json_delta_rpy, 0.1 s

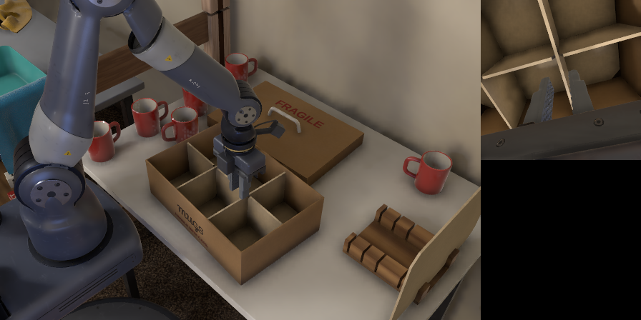R 377 -151 137, 0 0 -100, -7 -100 0, 22. Base. Camera -147 -693 914, 51 53 -68, 72 -70 0

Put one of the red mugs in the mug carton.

{"arm": {"position": {"x": 5.9, "y": 15.4, "z": 4.7}, "rotation": {"roll": 0.0, "pitch": -0.1, "yaw": 7.9}, "grip": 0.57}}
